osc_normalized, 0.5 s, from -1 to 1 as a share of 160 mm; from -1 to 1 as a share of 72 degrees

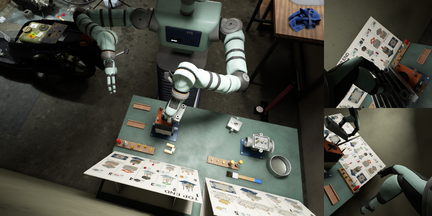R 508 -242 243, 41 13 -90, 86 26 43, 81, tips 13 -11 103, 20 89 104, 5 90 105. L 586 41 243, -14 3 -99, -96 23 14, 29, tips 12 -16 104, 17 -58 105, 4 -58 105. Base. Camera 933 93 969, -45 -12 -89, -24 97 -1

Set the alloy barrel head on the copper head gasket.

[0.000, -0.002, -0.001, 0.000, 0.000, 0.000, -1.00, 0.000, 0.000, 0.000, 0.000, 0.000, 0.000, 0.000, 0.000, 0.000, 0.057, -0.178, -0.073, 0.006, 0.000, 0.173, 0.66, 0.000, 0.000, 0.000, 0.000, 0.000, 0.000, 0.000, 0.000, 0.000, 0.000, 0.000, 0.000]
